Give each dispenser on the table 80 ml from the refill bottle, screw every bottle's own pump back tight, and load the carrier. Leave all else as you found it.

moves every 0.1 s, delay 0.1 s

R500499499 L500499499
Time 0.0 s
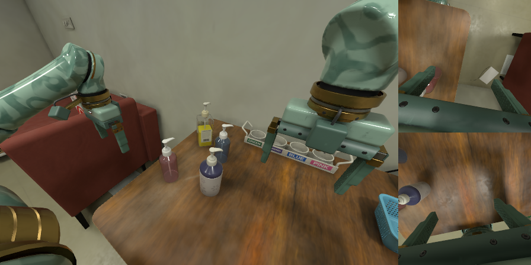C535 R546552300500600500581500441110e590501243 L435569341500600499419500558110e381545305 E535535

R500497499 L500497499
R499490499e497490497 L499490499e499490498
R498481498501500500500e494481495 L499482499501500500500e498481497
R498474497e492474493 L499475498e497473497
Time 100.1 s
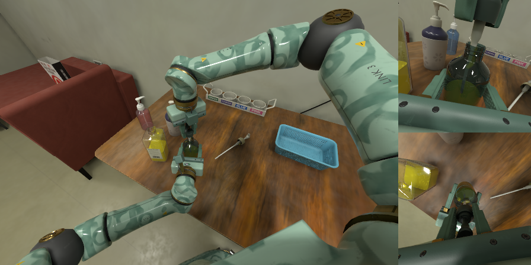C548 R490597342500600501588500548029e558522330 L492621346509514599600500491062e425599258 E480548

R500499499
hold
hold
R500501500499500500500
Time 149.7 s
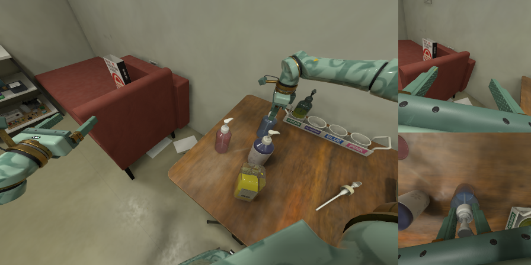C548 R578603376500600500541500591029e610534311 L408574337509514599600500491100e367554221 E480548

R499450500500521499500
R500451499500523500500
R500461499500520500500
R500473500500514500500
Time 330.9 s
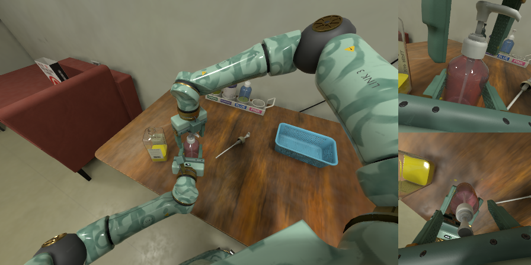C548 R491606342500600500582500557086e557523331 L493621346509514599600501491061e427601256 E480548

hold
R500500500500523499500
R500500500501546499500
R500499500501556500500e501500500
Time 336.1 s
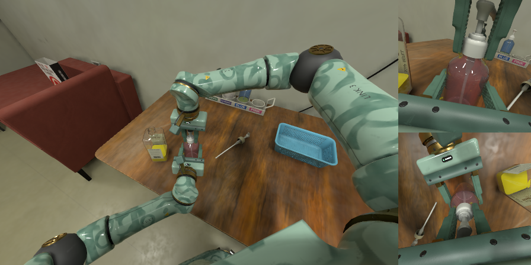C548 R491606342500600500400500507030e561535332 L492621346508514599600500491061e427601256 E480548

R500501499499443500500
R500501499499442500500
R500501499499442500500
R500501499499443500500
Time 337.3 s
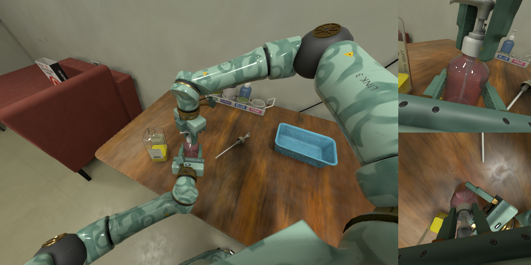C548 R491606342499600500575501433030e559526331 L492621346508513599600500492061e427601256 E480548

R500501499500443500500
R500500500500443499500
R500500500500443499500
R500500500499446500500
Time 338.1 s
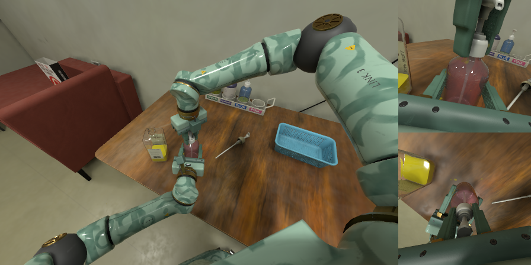C548 R491606342500600500582500558030e557523331 L493621346508513599600501491061e427601256 E480548

hold
R500498500
R500494500
R500485499
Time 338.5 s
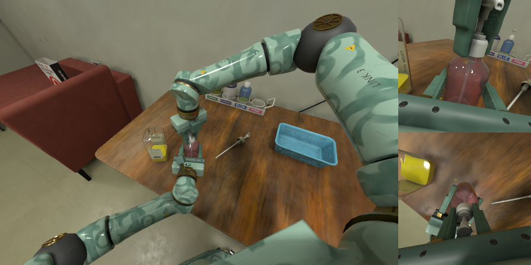C548 R491606342500600500582500558030e557523331 L493621346508514599600501491061e427601256 E480548

R500476499 L500500500500500500540
R500467500 L500500500500500500540
R500462500 L500499499500500500534
R500458500 L500498493
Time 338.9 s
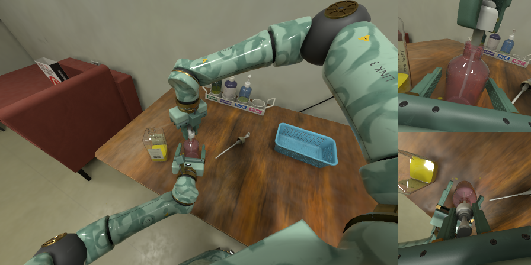C548 R491596342500600500582500558030e559518329 L493622346509514599600501491101e427601256 E480548

R500456500 L498497484
R500459500 L496496471
R500463499 L492494463499500499500e482507480
R500472499 L483494465499499499500e476505479
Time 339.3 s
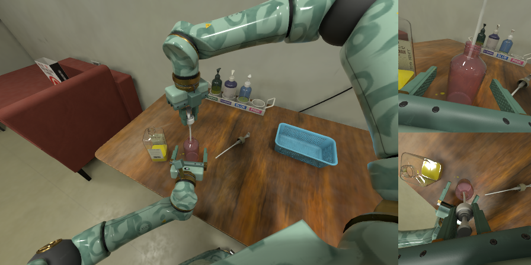C548 R491579342500600500582500558030e560508326 L492620340509514599600501491104e424603252 E480548

R500482500e499488494 L471494473500497500500e473501479
R500491500 L458495486501496500500
L449495496501495500500
L446495501500495500500
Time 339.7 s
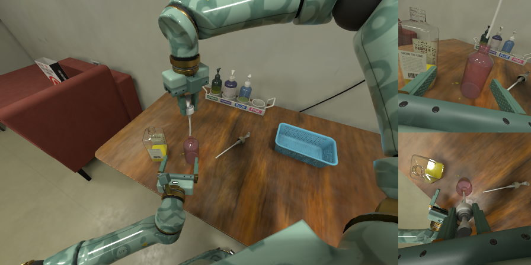C548 R491570342500600500582500558030e560503324 L478618328505515599600500495104e409602242 E480548

L450495503500495500500
L461496502501496500500
L475497501501497500500
L488499500
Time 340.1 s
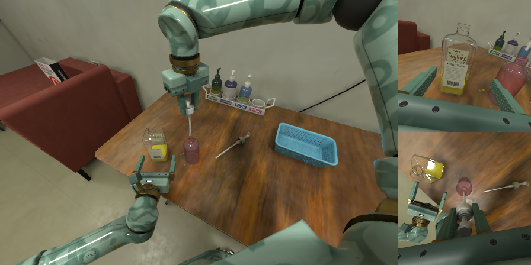C548 R491570342500600500582500558030e561503324 L461616329500515599600500500104e400598237 E480548

hold
L499500500
hold
L500499501
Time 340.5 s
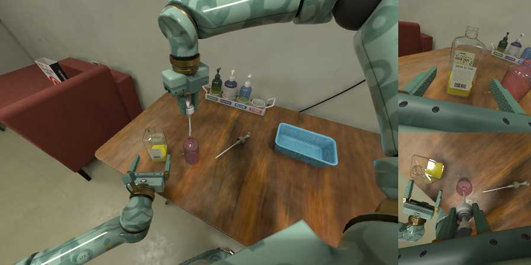C548 R491570342500600500582500558030e560503324 L457616329498514599600499502104e398597236 E480548

L500500505
L500501512e501496511
L499502522
L499504531500501501488
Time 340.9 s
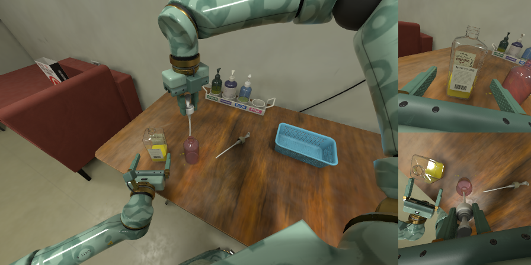C548 R491570342500600500582500558030e560503324 L457616332498514599600500502104e399597239 E480548

L499505535
L500504533
L500503526
L500502517
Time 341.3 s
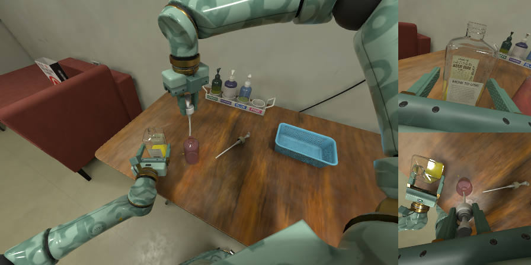C548 R491570342500600500582500558030e560503324 L457619347499514599600501501092e403594249 E480548

L500500508
hold
hold
hold
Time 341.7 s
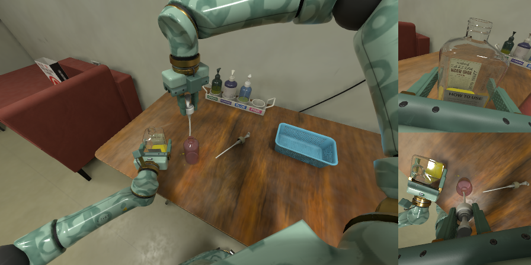C548 R491570342500600500582500558030e560503324 L457619350499514599600500501092e404594250 E480548

L500500499500500500474
hold
hold
hold
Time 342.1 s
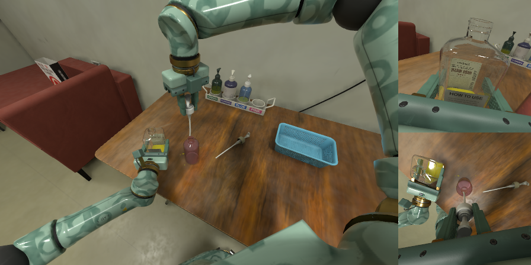C548 R491570342500600500582500558030e560503324 L457619350499514599600500501072e404594250 E480548

hold
L500500500500500500494
hold
hold
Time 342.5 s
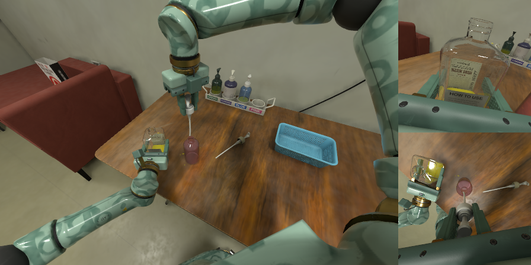C548 R491570342500600500582500558030e560503324 L457619350499514599600500501072e404594250 E480548

R508500499 L501497500
R520500498500501500500 L502494499500501501500
R536499496500503501500 L505489498500503505500
R549499494500504500500 L509488497500505509500
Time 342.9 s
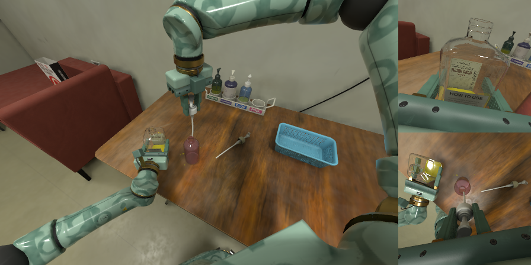C548 R497570341500600500582500557030e569503323 L457618350500514599600501500072e403593250 E480548

R555499494500504500500 L511489497501506514500
R554500494499504499500 L511493497501506518500
R542500495499504499500 L507495499502504523500
R528500496 L505496499502502526500
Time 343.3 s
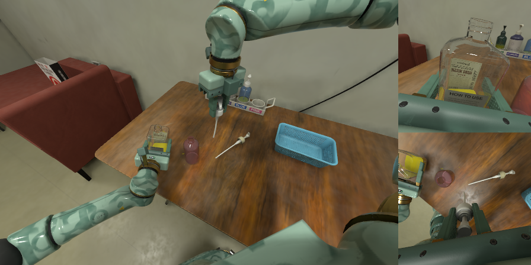C548 R518570340499600500585501552030e589505317 L461614349504514599597524492072e402590254 E480548

R514499498500501499500 L504495499502500527500e503492513
L506493499503500527500
L507492499503500528500
L508491499502500528500
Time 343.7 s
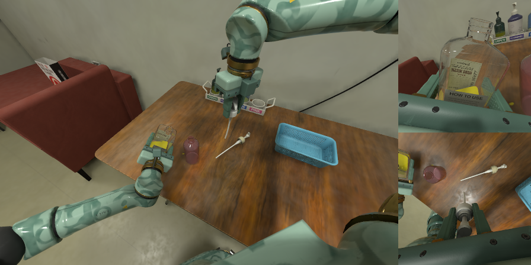C548 R523570339500600500586500551030e592505316 L463612349500511599580560493072e404587259 E480548

L510489499502500527500
L511487499502500527500
L511486499503500528500
L509485499503500528500
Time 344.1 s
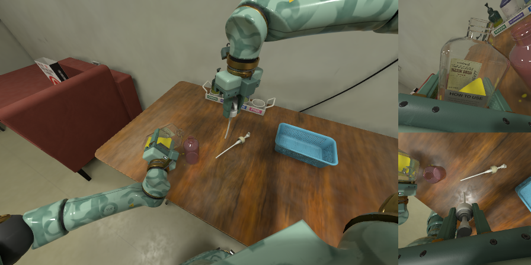C548 R523570339500600500586500551030e592505316 L467608348497507600549587495072e407584264 E480548

L507484499502500526500
L504483499502499524500e502487512
L503486499502500519500
L502490499501500512500
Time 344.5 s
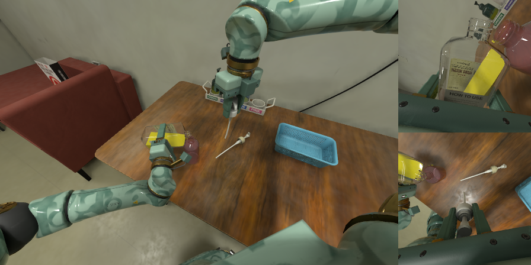C548 R523570339500600500586500551030e592505316 L470602348495502600514599498072e408579268 E480548

L500494500501500506500
L500497500
hold
hold
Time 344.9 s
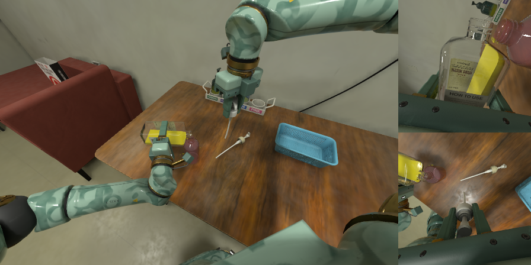C548 R523570339500600500586500551030e592505316 L470600348495501600506600499072e408579269 E480548

hold
hold
hold
hold
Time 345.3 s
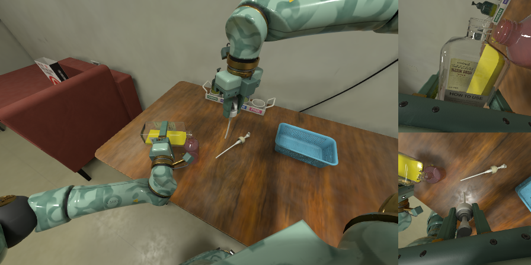C548 R523570339500600500586500550030e592505316 L470600348495501600506600499072e408579269 E480548

hold
L500497499500500502500
L501494499500500505500
L502491499501500509500
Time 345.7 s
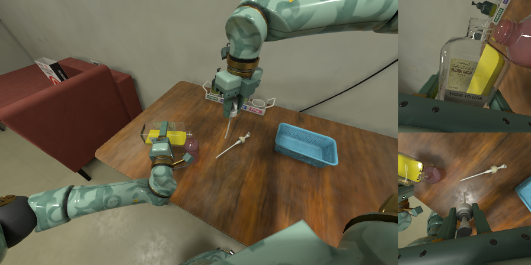C548 R523570339500600500586500550030e592505316 L470600348495501600506600499072e408579269 E480548

L503488499501500513500
L504486499501500515500
L504486499502500516500
L503489499502499512500
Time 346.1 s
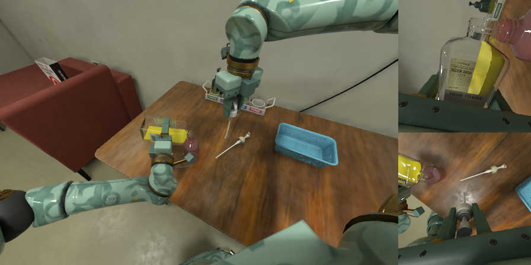C548 R523570339500600500586500550030e592505316 L471595348495499600486599501072e408574272 E480548

L502492499501500508500
L502496499500500504500
hold
hold
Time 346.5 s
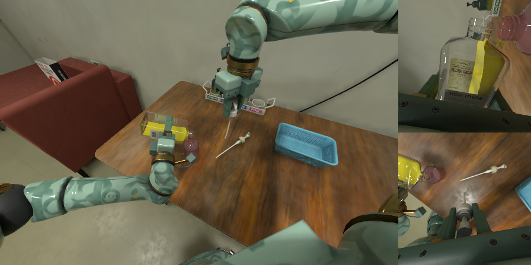C548 R523570339500600500586500551030e592505316 L472593348495497600475597502072e408573273 E480548

hold
hold
hold
hold
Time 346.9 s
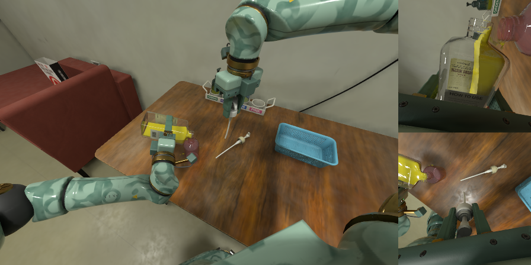C548 R523570339500600500586500551030e592505316 L472593348495497600475597502072e409573273 E480548

hold
hold
hold
hold
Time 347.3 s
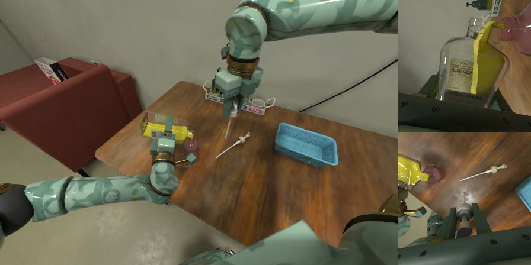C548 R523570339500600500586500551030e592505316 L472593348495497600475597502072e409573273 E480548

hold
hold
hold
hold
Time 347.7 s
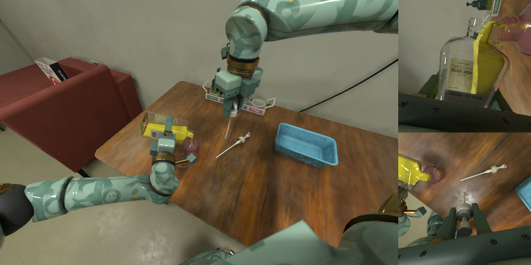C548 R523570339500600500586500551030e592505316 L472593348495497600475597502072e409573273 E480548

hold
hold
hold
hold
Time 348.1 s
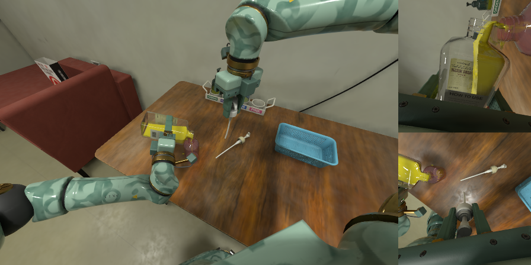C548 R523570339500600500586500550030e592505316 L472593348495497600475597502072e409573273 E480548

hold
hold
hold
L501496499501500504500
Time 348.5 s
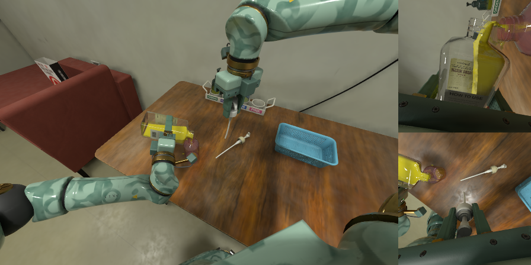C548 R523570339500600500586500550030e592505316 L472593348495497600475597502072e409573273 E480548

L502494499501500506500
L502496500501500505500
L501498500
hold
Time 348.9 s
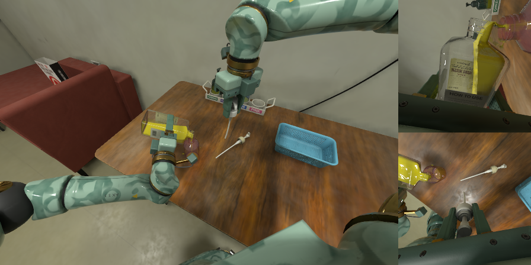C548 R523570339500600500586500550030e592505316 L472592348495496600469595503072e409572274 E480548

hold
hold
hold
hold
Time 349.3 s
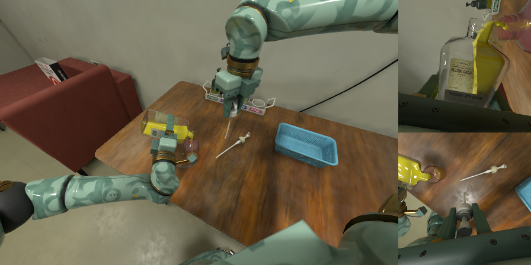C548 R523570339500600500586500551030e592505316 L472591348495495600469595503072e409572274 E480548

hold
hold
hold
hold
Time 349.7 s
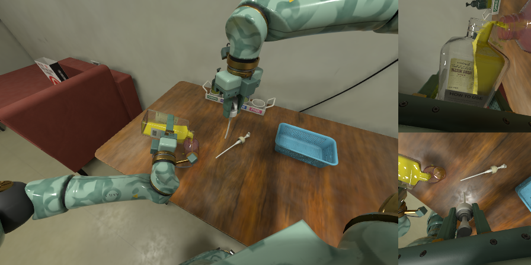C548 R523570339500600500586500551030e592505316 L472591348495495600469595503072e409572274 E480548

hold
hold
hold
hold
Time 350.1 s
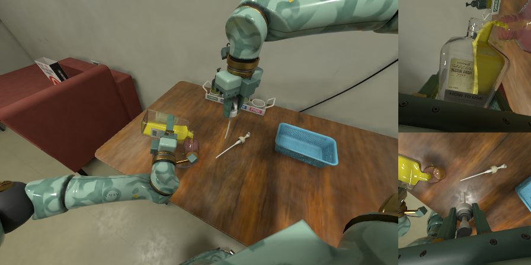C548 R523570339500600500586500550030e592505316 L472591348495495600469595503072e409572274 E480548

hold
hold
hold
hold
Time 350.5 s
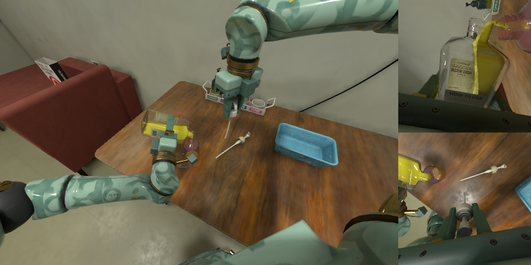C548 R523570339500600500586500550030e592505316 L472591348495495600469595503072e409572274 E480548

hold
hold
hold
hold
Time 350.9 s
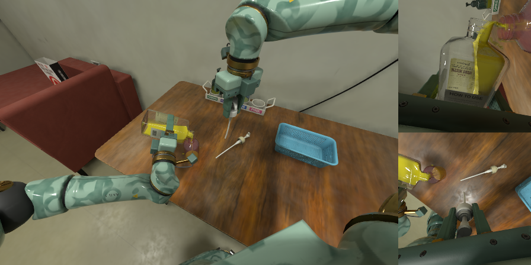C548 R523570339500600500586500550030e592505316 L472591348495495600469595503072e409572274 E480548

hold
hold
L502497499500500503500
L503495499500500506500
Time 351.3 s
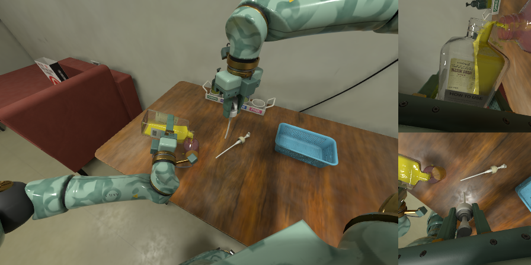C548 R523570339500600500586500551030e592505316 L472591348495496600469595503072e409572274 E480548

L502495499
hold
hold
hold
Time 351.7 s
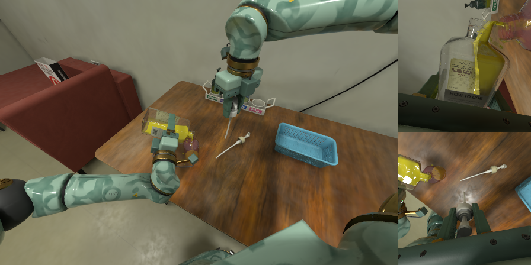C548 R523570339500600500586500551030e592505316 L473590348496495600464593503072e409571274 E480548

hold
hold
hold
hold
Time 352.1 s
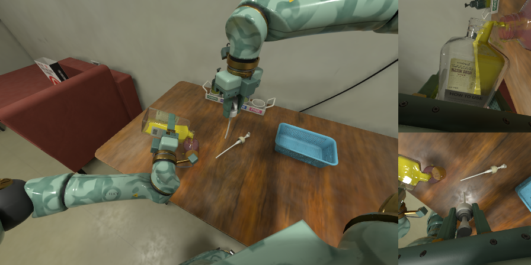C548 R523570339500600500586500551030e592505316 L473590348496495600464593503072e409571274 E480548

hold
hold
hold
hold
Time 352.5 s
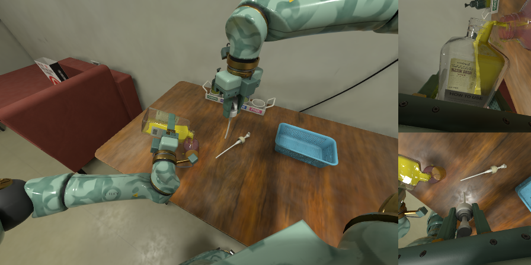C548 R523570339500600500586500551030e592505316 L473590348496495600464593503072e409571274 E480548

hold
hold
hold
hold
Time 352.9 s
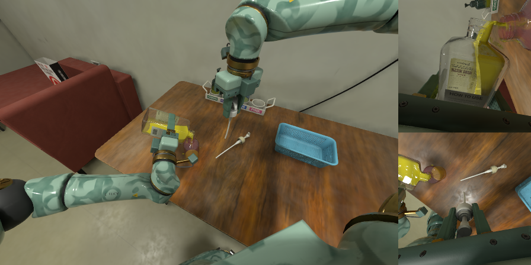C548 R523570339500600500586500550030e592505316 L473590348496495600464593503072e409571274 E480548

hold
hold
hold
hold
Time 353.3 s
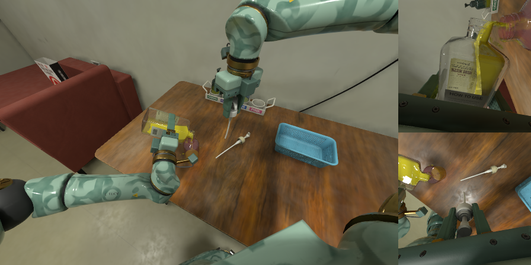C548 R523570339500600500586500551030e592505316 L473590348496495600464593503072e409571274 E480548

hold
hold
hold
hold
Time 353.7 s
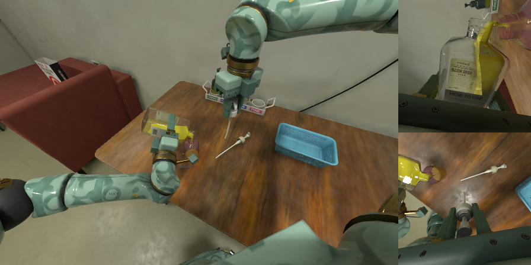C548 R523570339500600500586500551030e592505316 L473590348496495600464593503072e409571274 E480548

hold
hold
hold
hold
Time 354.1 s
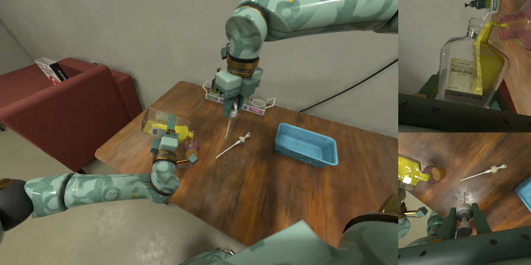C548 R523570339500600500586500551030e592505316 L473590348496495600464593503072e409571274 E480548

hold
hold
hold
hold
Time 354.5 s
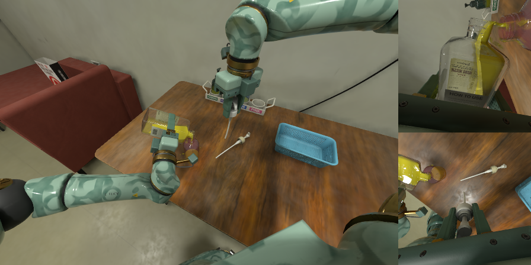C548 R523570339500600500586500551030e592505316 L473590348496495600464593503072e409571274 E480548

hold
hold
hold
hold
